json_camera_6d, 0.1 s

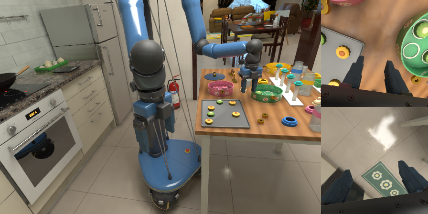R -7 83 515, 10 87 48, 68 -41 61, 94. L 471 -92 986, 10 87 48, 99 -9 -5, 43. Base. Camera 519, -10 -87 -48
{"right": {"position": [-0.007, 0.083, 0.515], "rotation": [-0.729, -0.264, 0.632, 0.677, -0.414, 0.609], "gripper": 0.094}, "left": {"position": [0.471, -0.092, 0.986], "rotation": [-0.002, -0.482, 0.876, 0.995, -0.092, -0.048], "gripper": 0.043}, "base": [0.000, 0.000, 0.000]}

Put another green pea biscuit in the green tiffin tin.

{"right": {"position": [-0.008, 0.083, 0.515], "rotation": [-0.729, -0.263, 0.632, 0.677, -0.414, 0.609], "gripper": 0.094}, "left": {"position": [0.424, -0.085, 0.984], "rotation": [0.146, -0.488, 0.861, 0.984, -0.016, -0.176], "gripper": 0.043}, "base": [0.000, 0.000, 0.000]}
